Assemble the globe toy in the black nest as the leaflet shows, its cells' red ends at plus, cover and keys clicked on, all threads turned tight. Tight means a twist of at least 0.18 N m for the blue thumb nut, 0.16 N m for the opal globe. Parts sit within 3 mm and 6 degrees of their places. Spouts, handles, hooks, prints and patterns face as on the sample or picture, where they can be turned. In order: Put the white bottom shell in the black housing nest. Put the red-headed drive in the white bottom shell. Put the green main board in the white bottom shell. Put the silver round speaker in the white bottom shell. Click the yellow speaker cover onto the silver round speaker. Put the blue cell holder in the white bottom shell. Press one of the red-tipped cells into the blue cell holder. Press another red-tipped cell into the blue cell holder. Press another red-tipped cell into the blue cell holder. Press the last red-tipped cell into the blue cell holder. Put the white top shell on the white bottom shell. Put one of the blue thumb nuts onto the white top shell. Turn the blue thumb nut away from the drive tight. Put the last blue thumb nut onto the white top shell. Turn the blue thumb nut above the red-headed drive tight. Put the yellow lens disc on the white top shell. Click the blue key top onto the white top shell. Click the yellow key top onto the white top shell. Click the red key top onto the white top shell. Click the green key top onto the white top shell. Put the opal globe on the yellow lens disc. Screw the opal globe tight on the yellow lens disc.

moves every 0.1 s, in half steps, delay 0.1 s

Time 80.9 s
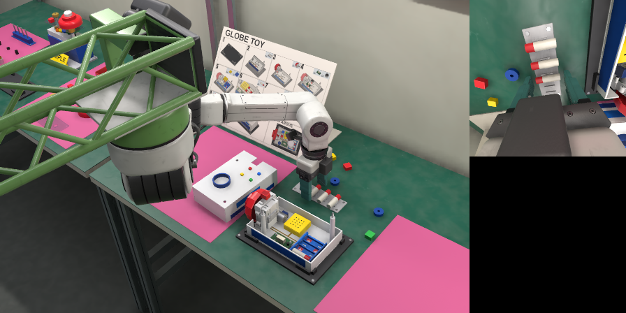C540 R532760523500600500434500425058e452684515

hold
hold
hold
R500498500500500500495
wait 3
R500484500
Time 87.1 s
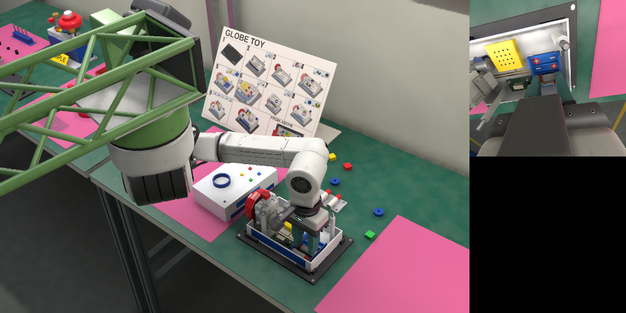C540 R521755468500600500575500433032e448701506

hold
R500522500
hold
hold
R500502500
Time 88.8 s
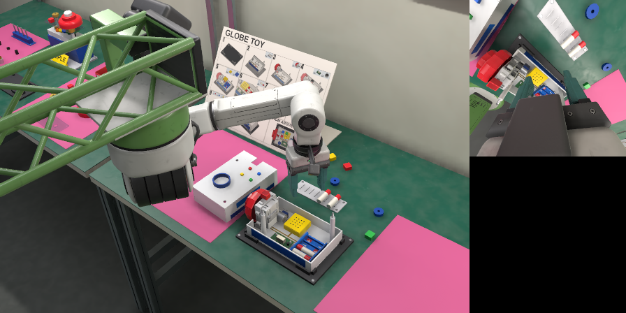C540 R527739504500600499594500534062e445691511

R549568556502440500500e546530486
R535566535502460500500e532528486
R522554519502478500500e520522488
R511532506
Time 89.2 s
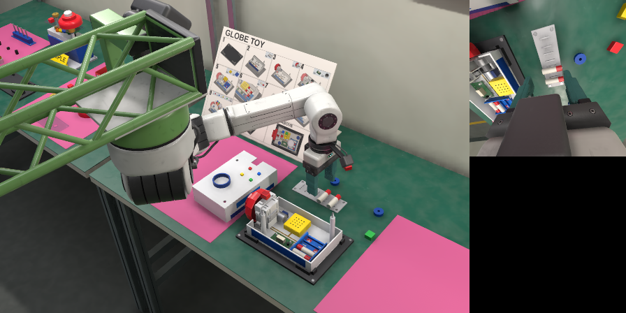C540 R537751517499600499568501573062e455697509

R504512501502498498500
hold
hold
hold
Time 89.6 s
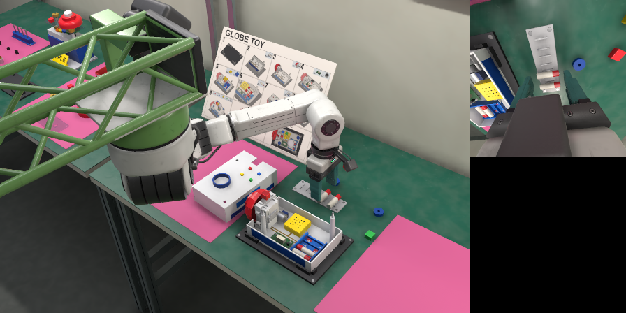C540 R538755518500600500565500576062e456699508

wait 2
R500506500
R502514500500502502500
R502520498
R502522498
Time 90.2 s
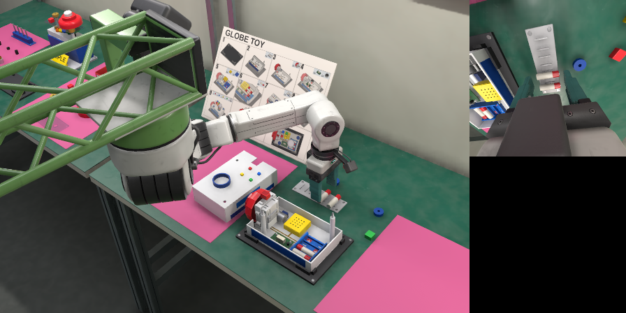C540 R538757517500600500566500575062e456700507

R500516500
R500506500
hold
R500498500500500500483
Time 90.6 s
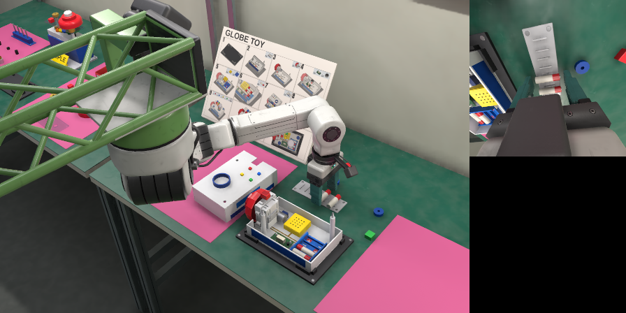C540 R538760517499600500566500575062e456701507

hold
hold
hold
hold
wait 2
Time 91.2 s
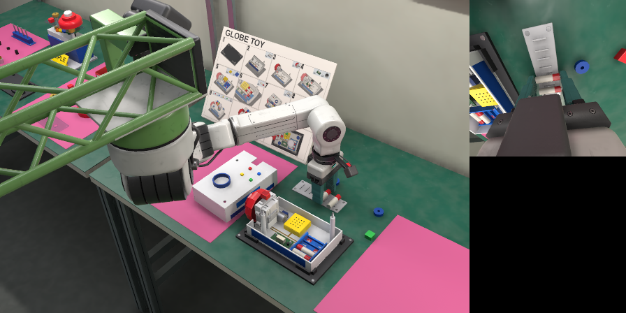C540 R538760517499600500566500575049e456700507

hold
R500500498500500500495
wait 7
R498482498
R498462498
R498440500e495472515
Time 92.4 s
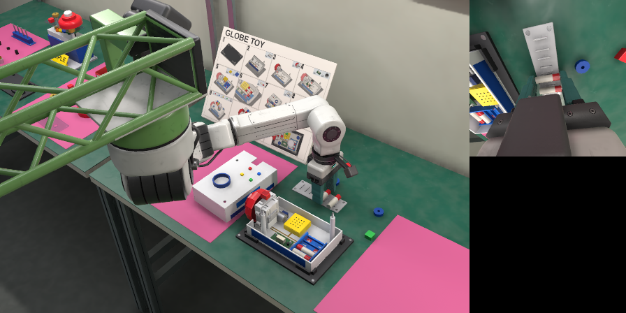C540 R538758517500600500566500575049e456699508

R496430499500504500500e495466519
R487430494500510500500e487468517
R473438486500518500500e476476512
R446448471500540500500e449480509
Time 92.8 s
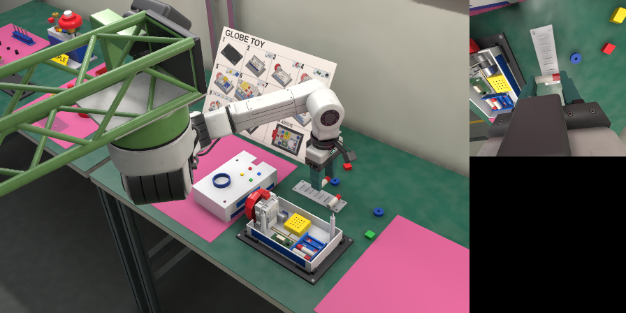C540 R537746517500600501569500573049e455694510

R425460454500562500500e425466511
R420472439498578502500e423456512
R431482429498586502500e436462507
R451492417498588502500e460478503
